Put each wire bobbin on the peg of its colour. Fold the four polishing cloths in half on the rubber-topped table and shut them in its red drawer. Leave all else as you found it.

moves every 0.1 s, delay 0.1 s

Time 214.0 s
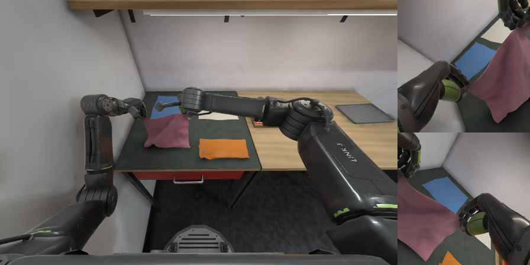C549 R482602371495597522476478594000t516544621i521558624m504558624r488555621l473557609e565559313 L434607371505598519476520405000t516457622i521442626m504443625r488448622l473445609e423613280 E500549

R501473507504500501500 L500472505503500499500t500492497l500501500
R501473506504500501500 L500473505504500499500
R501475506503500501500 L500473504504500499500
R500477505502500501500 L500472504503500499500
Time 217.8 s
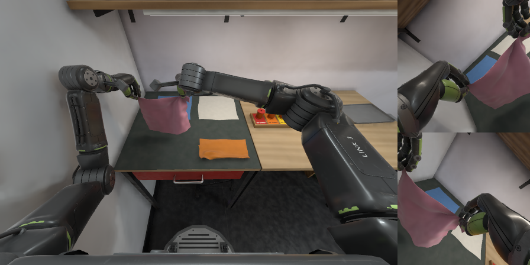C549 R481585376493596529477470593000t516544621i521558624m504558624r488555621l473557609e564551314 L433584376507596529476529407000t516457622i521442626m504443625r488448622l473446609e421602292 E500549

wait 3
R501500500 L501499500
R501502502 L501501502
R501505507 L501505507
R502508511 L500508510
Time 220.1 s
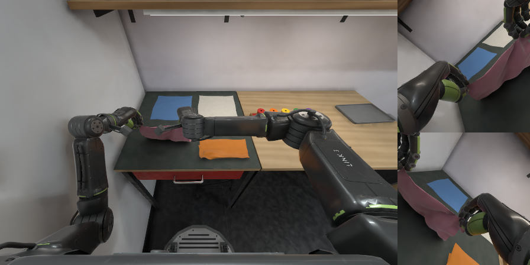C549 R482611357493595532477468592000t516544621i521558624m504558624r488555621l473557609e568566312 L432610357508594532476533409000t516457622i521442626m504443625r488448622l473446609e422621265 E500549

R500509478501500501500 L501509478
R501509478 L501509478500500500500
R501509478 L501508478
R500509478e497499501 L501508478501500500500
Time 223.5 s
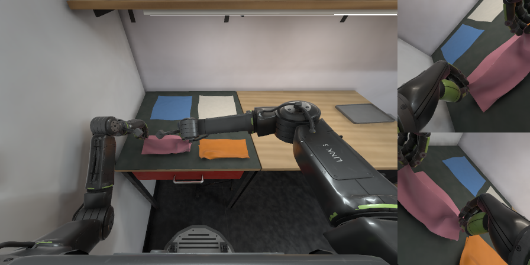C549 R481631356499600504476496597000t516544621i521558624m504557624r488555621l473557609e560561314 L432631359501600504475504403000t516457622i521442626m504443625r488448622l473446609e422620267 E500549

R501509511496500499500 L501509512496500501500
R501509510497500499500 L501508511497500501500
R502509509498500499500 L501508510498500501500
R502508509 L501508508498500501500
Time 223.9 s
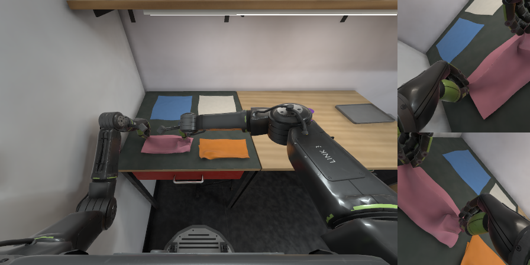C549 R481636361501600498476502597000t516544621i521558624m504557624r488555621l473557609e557563313 L432635365500600498475498403000t516457622i521442626m504443625r488448622l473446609e423617273 E500549

R501507508499500500500 L501507507
R501506506498500500500 L501506506499500500500
R501504504 L501503504
R500502502 L501501502
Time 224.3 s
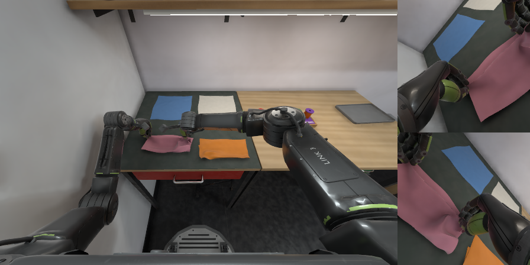C549 R481640365501600495476505597000t516544621i521558624m504557624r488555621l473557609e554565313 L432639368499600495475495403000t516457622i521442626m504443625r488448622l473446609e424616276 E500549

L501500500500500501500
hold
L501499499
hold
hold
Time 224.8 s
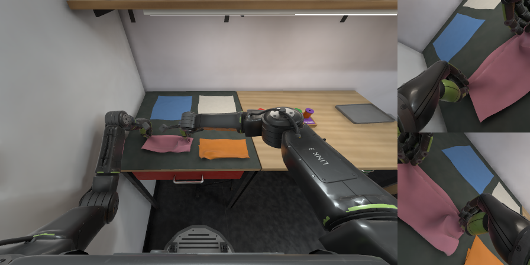C549 R481640365501600496476505597000t516544621i521558624m504557624r488555621l473557609e553566313 L432639369498600495475495403000t516457622i521442626m504443625r488448622l473446609e424615277 E500549

hold
R502499500 L501499500
R502499502 L501500501
R501500504 L501500501
R501500504 L501500502
R501499504 L501500502
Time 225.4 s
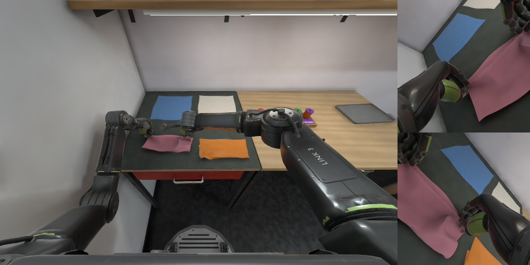C549 R481641367501600496476505597000t516544621i521558624m504557624r488555621l473557609e553566313 L432640369498600495475495403000t516457622i521442626m504443625r488448622l473446609e424615277 E500549

R501499503500500500500t500505499 Lt500495499i499506498m500503499r500499500l500498500
Rt500504499i499495499 L501499500t499505501i499500499m500497500r500493500l500494500
Rt500501500i499497499m500501500r500501500l500502500 Lt499511502i500496500m500495500r500490500l500492500
Rt500493502i500501500m500503501r500505500l500506500 Lt499512502i500495500m500494500r500492500
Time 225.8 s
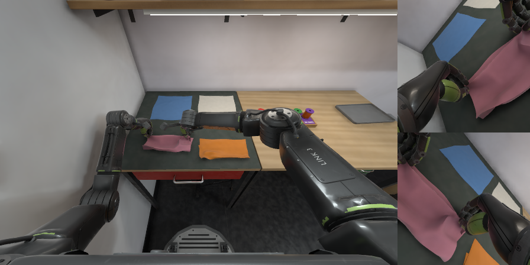C549 R481641368501600495476505597000t516544622i521558625m504557624r488555621l473557609e552566313 L432640370498600495475495403002t516459623i521442625m504442625r488444622l473443609e424615278 E500549

Rt499488502i500504500m500505501r500507500l500508500 Lm500496500r500495500l500494500
Rt500487502m500504501r500506500 Li500499500
Rt500492502 Lt500501500
Rt500493501i500505501m500505501r500505500l500505500 Lt500504500i500496500m500496500r500496500l500495500
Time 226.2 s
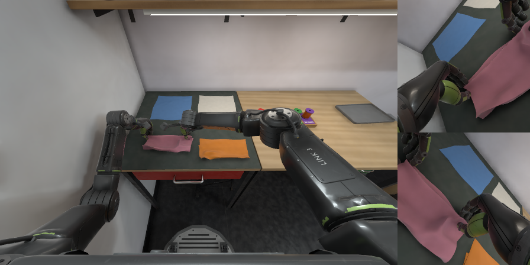C549 R481641368501600495476505597014t515532624i521561625m504562625r488562621l473564609e552566313 L432640370498600495475495403017t515469625i521438625m504437625r487437622l473436609e424615278 E500549

R501498499m500504500 L501498499i500496500r500496500
hold
hold
Rt500496500i500505500m500505500r500505500l500504500 L500498499t500504500i500496500m500496500r500495500l500496500
R501498499t500496500 L500497499i500496500l500496500
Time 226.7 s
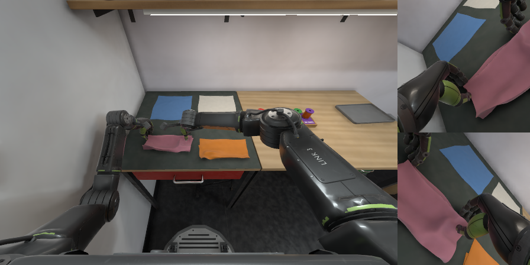C549 R481641368501600495476505597023t515527625i521566626m504566625r488566621l473569609e552566313 L432640370498600495475495403024t515473625i521434625m504433625r487434622l473431609e424615278 E500549

R501497499t500496500l500504500 L501497499t500504500i500496500m500496500l500496500
R501495499t500495500i500504500m500504500r500504500l500504500 L501496499t500505500i500496500m500496500r500496500l500496500
R501494500t500495500i500504500m500504500r500504500l500505500 L501493499t500505500i500496500m500496500r500496500l500496500
R502490500 L501489500e504497505
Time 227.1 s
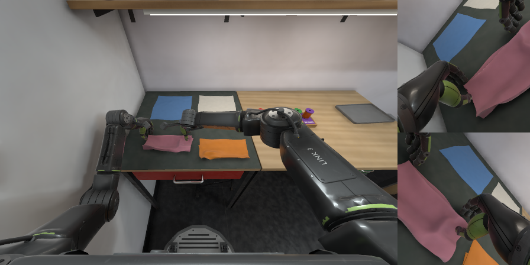C549 R481640368501600495476505597033t515523625i521571626m504571625r488572622l473573609e552566313 L432639370498600495475495403033t514477625i521429625m504429625r487428622l472427609e424615278 E500549

R502486501t500497500i500503500m500503500r500503500l500503500 L501486501t501503500i500497500m500497500r500497500l500497500e504496507
R502483503 L502484503
R503483505501500500500m500501500r500501500 L502483505501500500500r500499500
R503481509502500500500 L502482508502500499500
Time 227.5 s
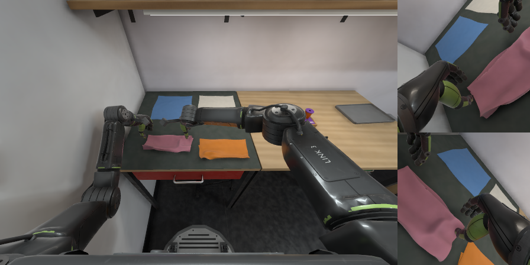C549 R481635369501600495476505597041t515519625i521575626m504575625r488576622l473578609e553563313 L432634371498600495475495403041t515481625i521425625m504425625r487424622l472423609e425613281 E500549

R504481513503500501500 L503482511503500499500
R504481516504500501500 L503481514504500499500
R505482518504500501500 L503482515504500499500
R504483516504500501500 L503483514504500499500
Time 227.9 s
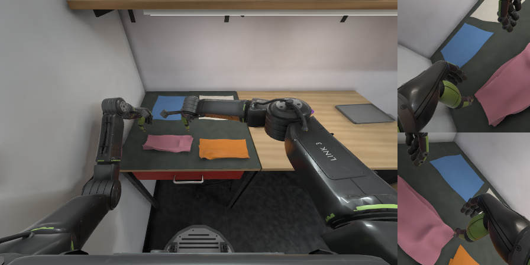C549 R483627375501600500476500597042t515518625i521575626m504575625r488576622l473578609e554559314 L433627376500600500475500403042t515482625i521425625m504424625r487424622l472422609e425610285 E500549

R504485514504500501500 L502485512504500499500
R503489509 L502489508
R502493504 L501494503
L501497500
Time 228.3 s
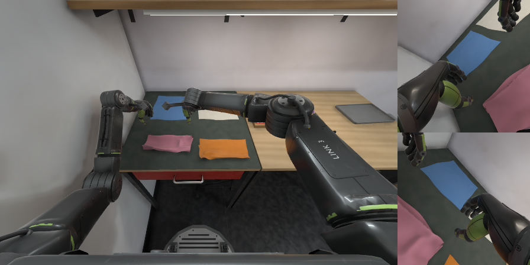C549 R484621382500600504476496597042t515518625i521575626m504575625r488576622l473578609e554557314 L434621382502600504475505403042t515482625i521425625m504424625r487424622l472422609e426606289 E500549

L501498499501500500500
R501499499 L501498499
hold
hold
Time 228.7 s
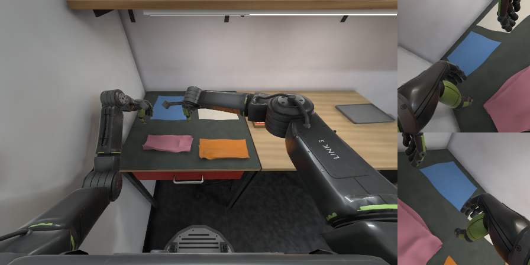C549 R484620383499600505476495597042t515518625i521575626m504575625r488576622l473578609e553557314 L434620382502600505475505403042t515482625i521425625m504424625r487424622l472422609e426606289 E500549

B507500500
B518499500
B529499500
B537499500
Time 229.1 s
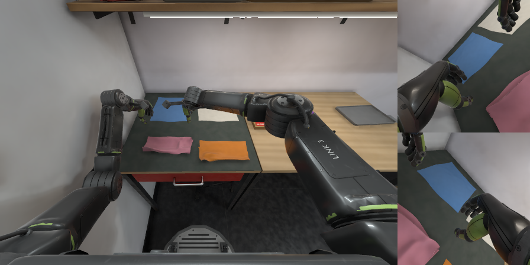C548 R484620384500600505476495597042t515518625i521575626m504575625r488576622l473578609e553557315 L434620384502600506475506403042t515482625i521425625m504424625r487424622l472422609e426606290 E500549

B542498500
B541498501
B535499501
B525499500
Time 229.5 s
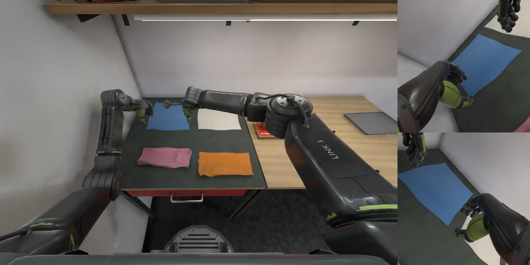C549 R484621382499600504476496597042t515518625i521575626m504575625r488576622l473578609e553557311 L434621382502600505475505403042t515482625i521425625m504424625r487424622l472422609e426606286 E500549

B514499500
hold
R501497496
hold
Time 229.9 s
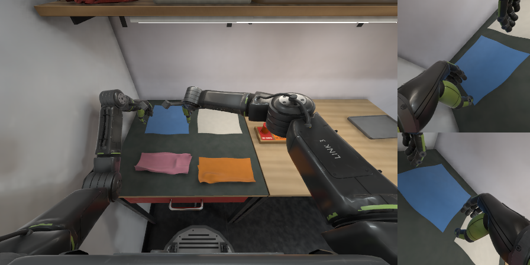C549 R484620382499600505476495597042t515518625i521575626m504575625r488576622l473578609e554556313 L434620381502600505475505403042t515482625i521425625m504424625r487424622l472422609e426606288 E500549

hold
R501501502500500501500
hold
hold
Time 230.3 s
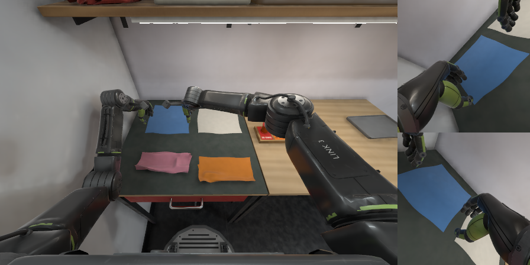C549 R484620383499600505476495597042t515518625i521575626m504575625r488576622l473578609e553557314 L434621383502600505475505403042t515482625i521425625m504424625r487424622l472422609e426606289 E500549

hold
hold
hold
R500501499 L500501500
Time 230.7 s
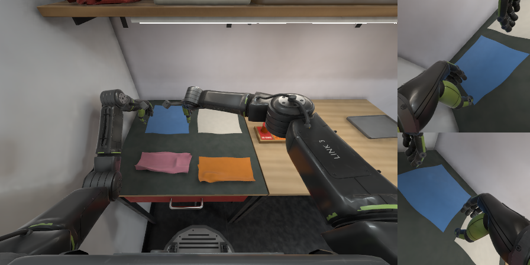C549 R484620383499600505476495597042t515518625i521575626m504575625r488576622l473578609e554557314 L434620382502600505475505403042t515482625i521425625m504424625r487424622l472422609e426606289 E500549

R499505500t500501500i500499500m500499500r500499500l500499500 L499504501i500501500m500501500r500501500l500501500
R497511501499500500500 L497510502
R495516501t500502500i500498500m500499500 L496516504499500501500t500498500
R494521502499500500500t500501500i500499500r500499500 L494520505t500499500m500501500r500501500
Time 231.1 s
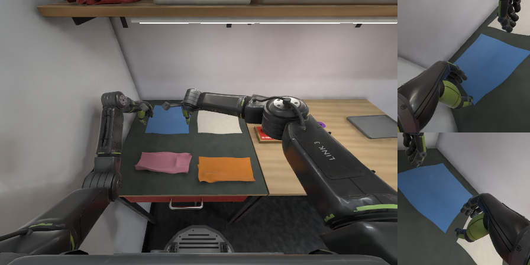C549 R482624383499600504476496597040t515519625i521575626m504575625r488575622l473577609e552558314 L433624384501600505475505403041t515482625i521425625m504425625r487425622l472423609e426606289 E500549

R493523502499500500500t500501500i500498500r500499500l500499500e481521496 L493521506499500500500t500498500i500501500r500501500l500501500
R494523502i500499500m500499500e481524495 L494522505499500500500m500501500
R495523502499500500500e480524493 L495521504499500501500
R497520501e483519493 L497519503
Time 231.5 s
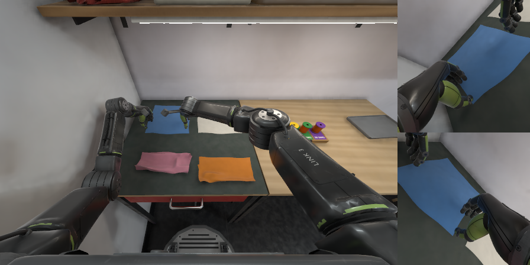C549 R479635385499600502476498597038t515520625i521573626m504574625r488574622l473576609e545567312 L430634386501600502475502403039t515480625i521426625m504426625r487426622l472424609e426606289 E500549

R499517499 L499516501
R500512499 L500511499
R501507498 L501507499
R502504498 L501504499
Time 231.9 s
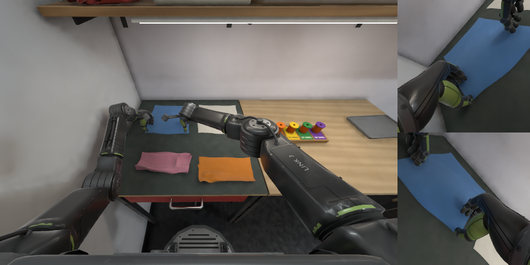C549 R478642385499600501476498597038t515520625i521573626m504574625r488574622l473576609e540573310 L429641387500600502475502403038t515480625i521427625m504426625r487426622l472424609e426606289 E500549

R502504499 L501503499
R501503499 L501503499
R500502498 L501502498
L501502498
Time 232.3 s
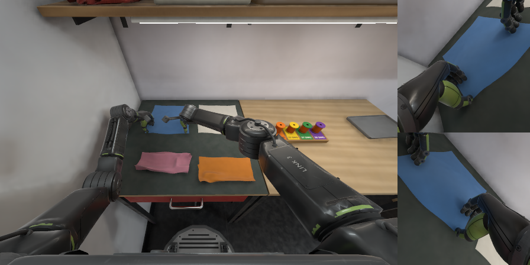C549 R478644385499600502476498597038t514520625i521573626m504574625r488574622l473576609e539574310 L429643387500600502475502403039t515480625i521427625m504426625r487426622l472424609e426606289 E500549

R501502498t501500500
hold
Lt500501500
Rt502500500
hold
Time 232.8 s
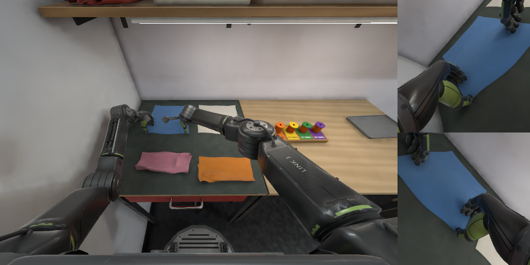C549 R478644386499600501476498597038t514521624i521573626m504574625r488574622l473576609e538574310 L429643388500600502475502403038t515479624i521427625m504426625r487426622l472424609e426606290 E500549

Ri500498500r500495500l500495500 Lt500499500r500505500l500505500
Rt501505499i500496499m500499500r500493500l500493500 Lt500495499i500503499m500501499r500506500l500506500
Rt502511498i500494498m500497499 Lt500499500i500501500m501500500r500503500l500503500
Rt502515497i500493498m500496499 Lt500494499i500503500m500501500r500502500l500502500
Lt501489498i500504500m500502500r500501500
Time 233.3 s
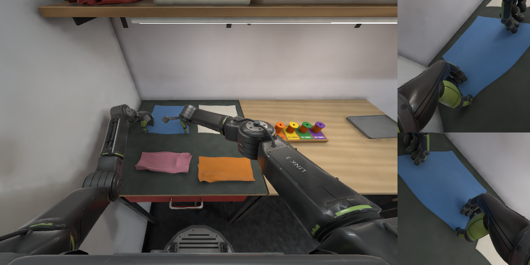C549 R478644386499600501476499597034t514522624i521569625m504573625r488568622l472570609e538574310 L429643388500600502475502403036t515479624i521428625m504427625r487431622l472429609e426606290 E500549

Ri500496500m500498500r500499500l500499500 Lt501485497i500506499m500504499r500502500
Rt500502500i500499500m500498500r500498500l500498500 Lt500501500i500499500m500499500r500498500l500498500
Rt500497502i500500501r500497500l500497500 Lt500499500i500501500m500501500r500503500l500503500
Rt499495502i500501501m500499501r500497500l500497500 Lt500498500i500503500m500502500
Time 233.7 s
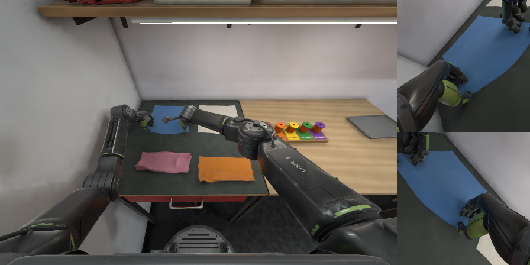C549 R478644386499600502476498597017t516535621i521563624m504569624r488567622l472569609e538574309 L429643388500600502475502403025t516470623i521433625m504429624r487432622l472429609e426606289 E500549

Rt499495502l500497500 Lt500499500i500502500r500504500
Rr500498500 Lt500498500i500502500l501502500
Rt499494501i500502500r500501500l500501500 Lt500496500i500503500m500503500r500502500l500502500
Rt499493501i500504500m500501500r500504500l500504500 Lt500497500i500502500m500502500
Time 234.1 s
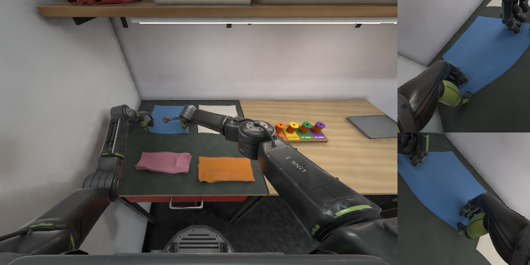C549 R478644386499600502476498597018t516533623i521564625m504568625r488563622l472565609e538574309 L429643388500600502475502403024t515471623i521434625m504430625r487435622l472433609e426606289 E500549

Rt499492502i500505501r500506500l500506500 Lt500499500r500502500l500502500
Rt499494502i500502501m500499501r500503500l500503500 Lt500498500i500502500m500502500r500502500l500502500
Rt500496501i500501500m500501500r500497500l500498500 Lt500499500
Rt500502500i500497499m500499500r500495500l500495500 Li500501500
